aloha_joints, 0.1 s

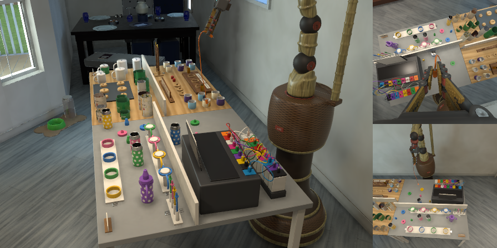R joints 18 -1 11 78 -9 71 -159, 581 -218 653, 30 -24 -92, -61 -79 1, 11. Torso joints 288. Base. Camera 1840 1162 1102, -55 -69 -47, -78 63 -1
[0.313, -0.014, 0.188, 1.363, -0.149, 1.235, -2.778, 0.09, 0.288, 0.000, 0.000, 0.000]

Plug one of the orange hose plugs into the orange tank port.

[0.234, -0.104, 0.235, 1.467, -0.150, 1.030, -2.850, 0.00, 0.287, 0.000, 0.000, 0.000]
